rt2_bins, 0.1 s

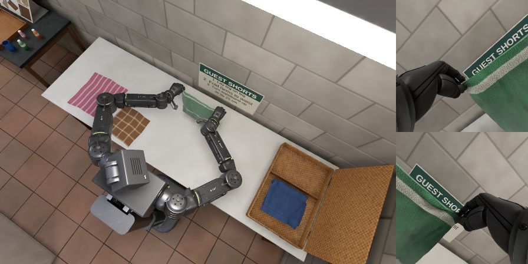R 662 -109 383, 50 2 -87, 87 4 50, 0, tips 14 40 101, 17 52 106, 4 40 102, -10 42 102, -23 43 92. L 661 159 385, 50 -3 -86, -86 4 -50, 0, tips 14 -42 101, 18 -49 106, 4 -39 103, -11 -40 102, -23 -42 92. Base. Camera 94 -281 1583, 30 16 -94, 54 -84 3

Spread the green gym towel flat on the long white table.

0 121 128 121 128 129 128 255 128 128 128 128 128 128 128 128 128 128 128 128 128 128 128 121 128 121 127 130 128 255 128 128 128 128 128 128 128 128 128 128 128 128 128 128 128 128 128 128
